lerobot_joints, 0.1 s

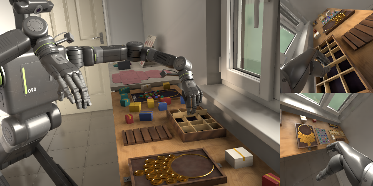R joints 103 40 -67 117 -112 101 -110, 486 -130 257, 0 0 -100, 100 0 0, 96, tips 15 -12 123, 21 106 124, 4 106 125, -13 107 122, -28 104 102. L joints 95 67 -98 75 122 -47 -49, 574 408 51, 5 -4 -100, -74 67 -7, 0, tips 15 -40 123, 24 -52 125, 6 -54 125, -10 -43 56, -22 -42 51. Torso joints 190. Base. Camera 1087 -567 466, -60 75 -28, 79 61 -8
{"right_j1.pos": 103.3, "right_j2.pos": 40.0, "right_j3.pos": -67.3, "right_j4.pos": 116.9, "right_j5.pos": -111.6, "right_j6.pos": 101.2, "right_j7.pos": -110.3, "right_grip.pos": 100, "right_thumb_x.pos": 14.9, "right_thumb_y.pos": -12.0, "right_thumb_z.pos": 123.1, "right_index_x.pos": 21.1, "right_index_y.pos": 105.6, "right_index_z.pos": 124.2, "right_middle_x.pos": 3.9, "right_middle_y.pos": 106.3, "right_middle_z.pos": 125.3, "right_ring_x.pos": -12.5, "right_ring_y.pos": 106.7, "right_ring_z.pos": 121.6, "right_little_x.pos": -28.2, "right_little_y.pos": 104.3, "right_little_z.pos": 102.2, "left_j1.pos": 94.9, "left_j2.pos": 67.0, "left_j3.pos": -97.8, "left_j4.pos": 74.9, "left_j5.pos": 121.6, "left_j6.pos": -47.4, "left_j7.pos": -49.2, "left_grip.pos": 0, "left_thumb_x.pos": 15.5, "left_thumb_y.pos": -39.5, "left_thumb_z.pos": 123.5, "left_index_x.pos": 24.4, "left_index_y.pos": -52.4, "left_index_z.pos": 125.4, "left_middle_x.pos": 6.0, "left_middle_y.pos": -53.6, "left_middle_z.pos": 125.0, "left_ring_x.pos": -10.5, "left_ring_y.pos": -42.9, "left_ring_z.pos": 55.9, "left_little_x.pos": -21.8, "left_little_y.pos": -41.6, "left_little_z.pos": 51.2, "t1.pos": 189.9, "forward.pos": 0.0, "left.pos": 0.0, "turn_left.pos": 0.0}

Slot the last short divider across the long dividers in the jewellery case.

{"right_j1.pos": 103.3, "right_j2.pos": 40.0, "right_j3.pos": -67.3, "right_j4.pos": 116.9, "right_j5.pos": -111.6, "right_j6.pos": 101.2, "right_j7.pos": -110.3, "right_grip.pos": 100, "right_thumb_x.pos": 14.9, "right_thumb_y.pos": -12.0, "right_thumb_z.pos": 123.1, "right_index_x.pos": 21.1, "right_index_y.pos": 105.6, "right_index_z.pos": 124.3, "right_middle_x.pos": 3.9, "right_middle_y.pos": 106.3, "right_middle_z.pos": 125.3, "right_ring_x.pos": -12.6, "right_ring_y.pos": 106.7, "right_ring_z.pos": 121.6, "right_little_x.pos": -28.2, "right_little_y.pos": 104.3, "right_little_z.pos": 102.2, "left_j1.pos": 94.4, "left_j2.pos": 66.9, "left_j3.pos": -97.7, "left_j4.pos": 74.8, "left_j5.pos": 121.7, "left_j6.pos": -47.0, "left_j7.pos": -49.5, "left_grip.pos": 0, "left_thumb_x.pos": 19.2, "left_thumb_y.pos": -59.5, "left_thumb_z.pos": 114.8, "left_index_x.pos": 20.7, "left_index_y.pos": -41.9, "left_index_z.pos": 120.8, "left_middle_x.pos": 5.8, "left_middle_y.pos": -44.5, "left_middle_z.pos": 120.4, "left_ring_x.pos": -10.7, "left_ring_y.pos": -43.2, "left_ring_z.pos": 55.4, "left_little_x.pos": -21.3, "left_little_y.pos": -41.5, "left_little_z.pos": 51.3, "t1.pos": 189.9, "forward.pos": 0.0, "left.pos": 0.0, "turn_left.pos": 0.0}
